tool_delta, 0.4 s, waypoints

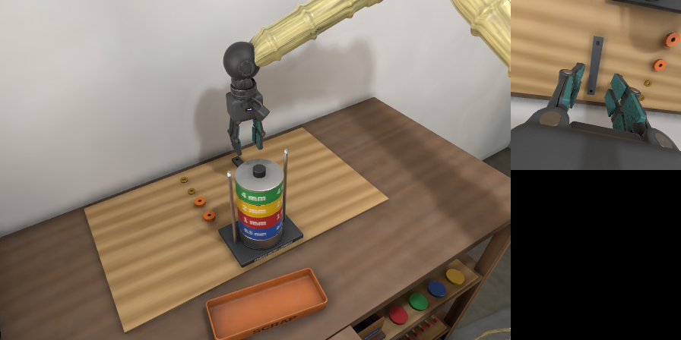R -39 614 825, 1 100 -1, -93 0 -37, 47. Base. Camera 748, -2 65 76, 100 3 0

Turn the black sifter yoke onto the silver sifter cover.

R490498550500499483500 B500500500
